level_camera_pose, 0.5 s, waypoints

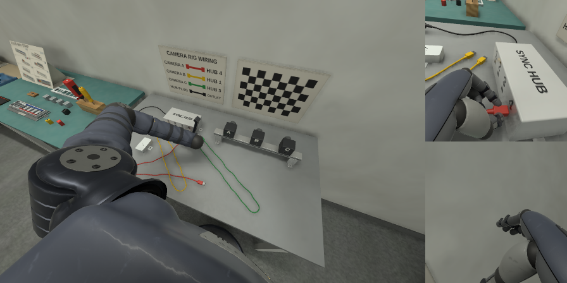R 525 238 112, 4 45 89, 91 -39 16, 96, tips 15 -12 123, 21 106 124, 4 106 125, -13 107 122, -28 104 102. L -149 650 569, 14 70 70, 97 4 -23, 1, tips 11 -37 122, 16 -61 125, 7 -45 63, -10 -43 56, -22 -41 51. Base. Head 34 53. Camera 695, 0 80 60, 100 0 0
R631559278504545589591461516096t500500500i500500500m500500500r500500500l500500500 L463662392514570570597504477001t500500500i500500500m500500500r500500500l500500500 B500500500 E500500

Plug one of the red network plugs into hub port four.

R631560279504545589591461516096 L463662392514570570597504477000t508474488i506531486
